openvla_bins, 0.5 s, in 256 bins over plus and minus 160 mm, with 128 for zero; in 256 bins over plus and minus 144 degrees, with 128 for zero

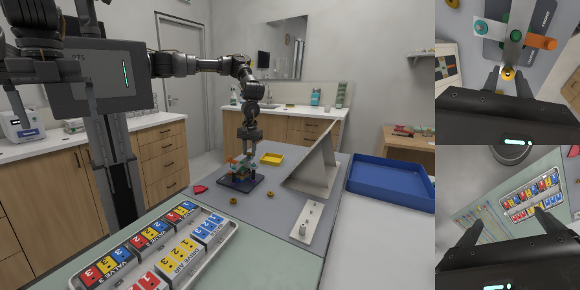R -340 -59 428, 3 94 33, 80 -22 55, 110. L 151 39 932, 3 94 33, -79 -18 58, 34. Camera 465, -3 -94 -33

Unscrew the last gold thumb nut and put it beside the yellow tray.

128 128 128 128 128 128 255 128 128 128 129 150 136 0
